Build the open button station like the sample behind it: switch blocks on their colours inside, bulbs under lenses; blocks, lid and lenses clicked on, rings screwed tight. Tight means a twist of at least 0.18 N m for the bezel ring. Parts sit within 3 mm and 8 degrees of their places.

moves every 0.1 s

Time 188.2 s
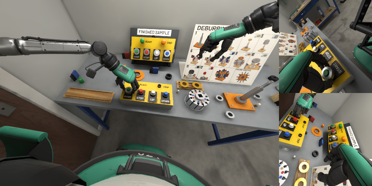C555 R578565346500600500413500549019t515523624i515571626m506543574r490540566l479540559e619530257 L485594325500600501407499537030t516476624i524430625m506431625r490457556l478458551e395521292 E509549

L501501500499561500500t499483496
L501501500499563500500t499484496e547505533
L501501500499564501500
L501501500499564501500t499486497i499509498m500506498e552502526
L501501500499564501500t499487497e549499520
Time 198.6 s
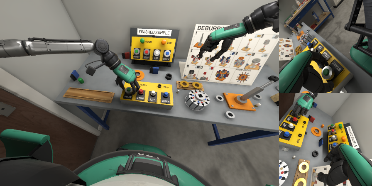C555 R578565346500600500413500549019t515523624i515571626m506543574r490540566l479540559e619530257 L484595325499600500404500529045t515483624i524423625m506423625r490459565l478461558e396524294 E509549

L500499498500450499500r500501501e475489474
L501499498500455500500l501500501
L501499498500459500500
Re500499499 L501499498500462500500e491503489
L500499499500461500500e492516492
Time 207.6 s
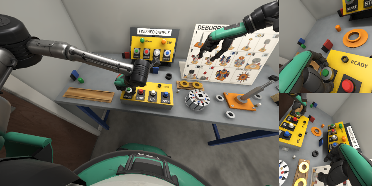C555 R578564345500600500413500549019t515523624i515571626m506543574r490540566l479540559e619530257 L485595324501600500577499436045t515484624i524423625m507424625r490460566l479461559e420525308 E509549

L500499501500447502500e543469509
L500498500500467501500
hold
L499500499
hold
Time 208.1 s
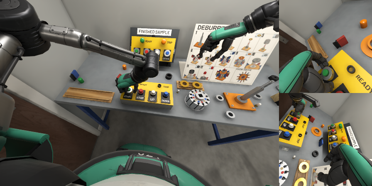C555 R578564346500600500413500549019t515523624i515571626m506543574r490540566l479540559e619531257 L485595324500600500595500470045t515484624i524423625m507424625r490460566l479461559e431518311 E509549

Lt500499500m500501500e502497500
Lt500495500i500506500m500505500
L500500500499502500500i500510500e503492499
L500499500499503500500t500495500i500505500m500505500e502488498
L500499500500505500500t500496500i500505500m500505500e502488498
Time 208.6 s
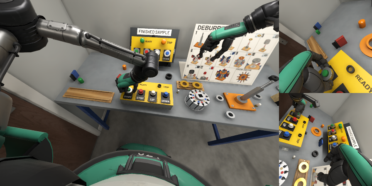C555 R578565346500600500413500549019t515523624i515571626m506543574r490540566l479540559e619531257 L485595324500600499594500467035t515479624i524429625m507428626r490460566l479461559e432516310 E509549

L500500499500512500500t500496500i500499500m499500500e499491498
L500501499500522500500t500496500
L500500500500537500500t500492498i499505499m500506498
L499499500500551500500t501479494i499513497m500513496r500500497l500500498
L498499499500560499500t502467487i498519495m500518493
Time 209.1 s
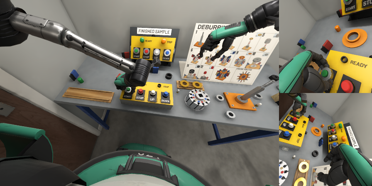C555 R577564345499600500413500549019t515523624i515571626m506543574r490540566l479540559e619530257 L485595324500600500561500420030t516476624i524432625m506430625r490460564l479461558e426511307 E509549

L498498498500562499500t503465486m499517493r500500497l501500497
L499498498500562499500t502464486i497517495m499518493r500500497e439503471
L498498499500562500500r500500497l501499498e437514465
L498498500500561500500t500468488m500517494r500500497l500500498
L497498500500559499500t499472490i498515496m500515495r500500497l500500498
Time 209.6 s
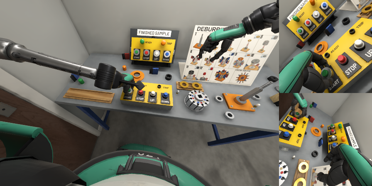C555 R578565346500600500413500549019t515523624i515571626m506543574r490540566l479540559e619531257 L485596324499600499460499408028t518475624i523432625m505431625r490460560l479460555e399514294 E509549

L497499500500552499500t497478493i499512497m501512496l500500498
L498498501500541499500t496483495i499510498m501510497r500499497l500499498e485492482
L498499501500533499500t496487496i499508498m501509497l500499498
L498499501500530499500t496490498i499506499m500508498l500499498
L498498502500530500500t497491498i499505499m500507498r499499499e499499499
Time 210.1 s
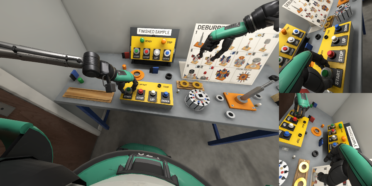C555 R577564345500600500413500549019t515523624i515571626m506543574r490540566l479540559e619530257 L485595324500600500412500453030t516476624i524431626m507430626r491459557l479459552e391510286 E509549

L498499502500530500500t498486496i499507498m500509497l500499499e498514502
L498499502499530500500t499481495i498509498m499511497r499498499e495526503
L498499503499531500500t499480494i498510497m499511496
L499499503499535500500t500477493i498512497m499513495
L499499503499542499500m500514495
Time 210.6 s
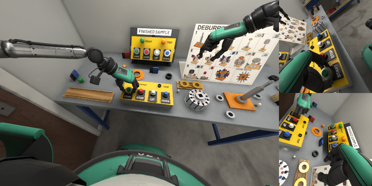C555 R578564346500600500413500549019t515523624i515571626m506543574r490540566l479540559e619531257 L484595324499600500400499507029t516475624i524431625m506430625r490458556l478458551e392519289 E509549

L499499503499549499500t499476492i498513496e523511524
L500499503499555500500
L500499503499559500500
L501499503499562500500e547506532
L501499503499563500500
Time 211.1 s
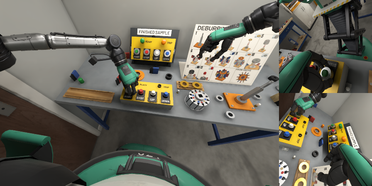C555 R578565346500600500413500549019t515523624i515571626m506543574r490540566l479540559e619531257 L484595324500600500450500587029t516475624i524431625m506430626r490458556l478458551e407524302 E509549

L502499502499562500500t499478493i498512497e551501525
L502500501499562500500e547500519
L502499501500562500500e545495515
L502499500500563501500t497479494m500513496
L502499500500563501500e533493507
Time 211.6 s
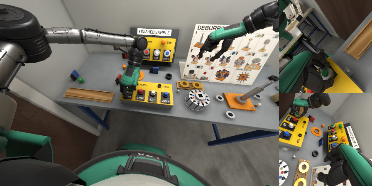C555 R578565346500600500413500549019t515523624i515571626m506543574r490540566l479540559e619531257 L485595324501600500551500586029t520475624i524431625m506431625r490458556l478458551e428523310 E509549

L502499500500559501500t493479494
L501499500500539501500
L500499501500517501500t491480494m501510497
Lt490481494i499513497m501508497
Lt489482494i499512497
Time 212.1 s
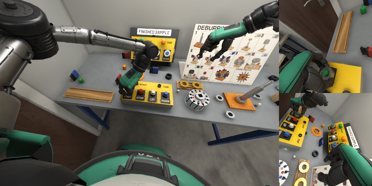C555 R578565346500600500413500549019t515523624i515571626m506543574r490540566l479540559e619531257 L485595324500600500583500555029t519475624i524431626m505431626r490458556l478458551e434521311 E509549

Lt489483495i499511498
Rt500499500i500501500m500500501 Li499510498
Rt500492502i501510502m500501512
Rt500479502i502520502m499512533
Rt500470499i504527499m498542547
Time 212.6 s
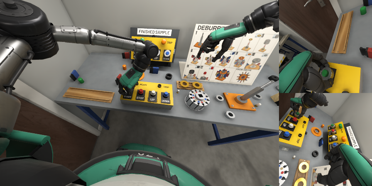C555 R578565346500600500413500549041t514510626i516586628m505547597r490540566l479540559e619531257 L485595324500600500583500555030t517475624i524431626m506431626r490458556l478458551e435521311 E509549

Rt501473497i507524497m498554539
Ri507516497m501550519
Rm502530503
Rm502513499
hold
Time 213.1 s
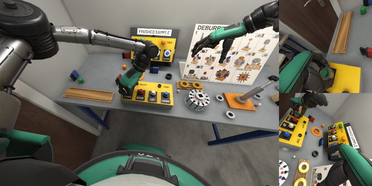C555 R578565346500600500413500549096t515489623i524606624m506606625r490540566l479540559e619531257 L485595324500600500583500555030t517475624i524431626m506431626r490458556l478458551e435521311 E509549

R502500499500499500500t500507501i500494501m500498500 Lt493487496i499507498m501507497
R510500492500494500500t500513501i500488501m500491500 Lt497496499i500502499m500503499
R521501484500487500500t500515501i500485501m500488500 Lt500501500i500499500m500499500
R534504474500474499500t499513500i500488500m500489500 Lt500501500i500499500m500499500
R543508467500462499500t499512500i500489500m500488500 Lt500502500i500498500m500498500
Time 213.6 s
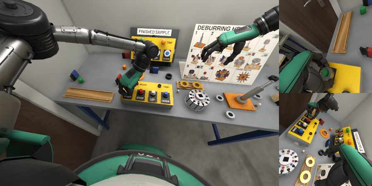C555 R587566338501600500404500526071t515505624i524589625m506594625r490540566l479540559e620531255 L485595324500600500583500555033t518477624i524429626m506428626r490458556l478458551e435521311 E509549

R544514466500454500500t500507500i500489500m500488500 L500500500500501500500t499502500i500498500m500498500
R541520468500451500500t500507500i500495500m500488500e495503511 L500498501500500500500t499506500i500494500m500495500r500501501l500501501
R535528472499450499500i500495500m500495500e492504514 L499488501500496500500t498506500m500495500r500503503l500500503
R531534476499450499500t500499500i500499500e491505515 L497477503500490500500r500502506l501502505
R524544480499449499500t500504500i500496500m500499500r500500499e490507516 L490473511500476500500t498502500i500499500l500501503e487489496
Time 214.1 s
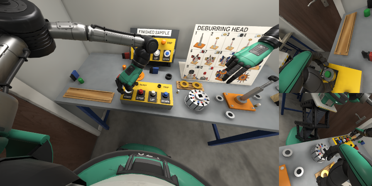C555 R606579324500600501416500446054t515512624i524580626m506582625r490540566l479540559e618534258 L484590325500600500579500562045t516483624i524423626m506423626r490460560l478460555e433520311 E509549

R520550484500451499500t500501500i500499500m500497500r500500501e491504514 L482474519500462500500l501502504e479492496
R513551490500458499500t500505500i500497500r500500499e491506514 L478480524500454500500r500500502l501501504e475497495
R507548495499467499500t500501500i500501500r500500501e491509513 L477487524500452500500r500500502l501501503e476502493
R502538498499479499500t500499500 L478492523500451500500r500500502e474504493
R501527499500490499500t500499500 L479494522500451501500r500500502l500500501e473503491
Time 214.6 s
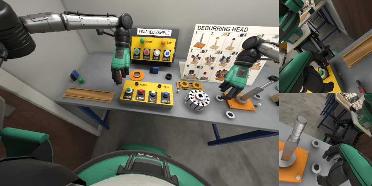C555 R610601320500600499459499409049t515515624i524579626m506579626r490540566l479540559e614538264 L474582337500600500510500600046t515484624i524423626m506423626r490460564l479461559e422518308 E509549

R500514499t500499500 L480495521500451501500r500500502e472502489
R500505499501499500500 L481496521501451500500e470502487
L481497521501451500500e468502484
R500499500500500500500r500500499 L480498521501451500500e468503483
R500499500 L480499521500451500500e468501480
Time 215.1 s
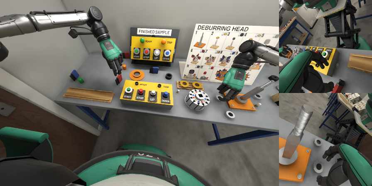C555 R611603320500600500460500408050t515514624i524579626m506579626r490540566l479540559e614539264 L465580348500600500431500573046t515484624i524423626m506423626r490460566l479461560e408519302 E509549

L480499522500451500500e469499478
L478499523501451500500
L478499524501452500500
L478499523501457500500
L479500522500464500500e485496485
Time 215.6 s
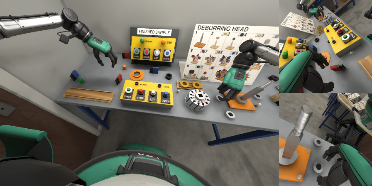C555 R611603320500600500460500408050t515514624i524579626m506579626r490540566l479540559e614539265 L454580360500600500400500501046t515484624i524423626m506423626r490460566l479461560e394520291 E509549

L482500520500473501500e492495490
L487499516501481501500
L493500509501490500500
L497500503501496500500
hold
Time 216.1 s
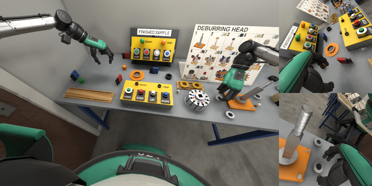C555 R610603320500600500460500408050t515514624i524579626m506579626r490540566l479540559e614539265 L449580365500600500403500477046t515484624i524423626m506423626r490460566l479461560e391519288 E509549

L500499499
hold
R500504499
R501513496
R501519495
R501519497
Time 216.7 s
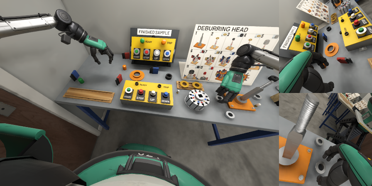C555 R611608319500600500460500408050t515514624i524579626m506579626r490540566l479540559e614541264 L449580365500600500403500478046t515484624i524423626m506423626r490460566l479461560e391519288 E509549

R501513499
R500506500
hold
hold
hold
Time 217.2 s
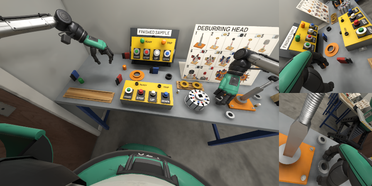C555 R611611318500600500460500408050t515514624i524579626m506579626r490540566l479540559e613542264 L449580365500600500403500478046t515484624i524423626m506423626r490460566l479461560e391519288 E509549

Rt500503500i500497500m500497500
Rt500508500i500491500m500491500
Rt500503500i500499500m500499500
Rt501510499i500496500m500496499r500500499l500500499
Rt500502500i500496500m500496500r500500501l500499500
Rt500504500
